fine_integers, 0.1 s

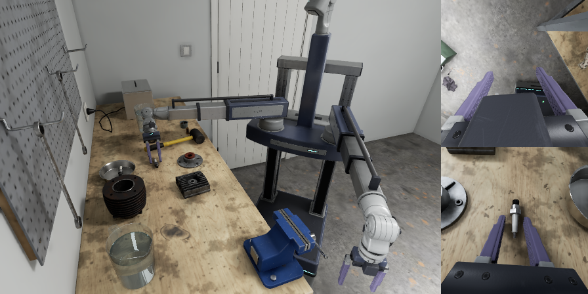R 539 -591 877, 51 49 -71, 69 -72 0, 33. L 753 309 808, 0 0 -100, 20 -98 0, 80. Camera 1374 134 1569, -79 -36 -50, -42 91 1
53856,-59114,87688,-24750,-9909,-10218,3319,75278,30917,80788,31219,3114,-4,8000

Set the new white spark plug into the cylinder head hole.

53999,-59172,87673,-24755,-9911,-10223,156,75286,30915,80772,31215,3114,-6,8000
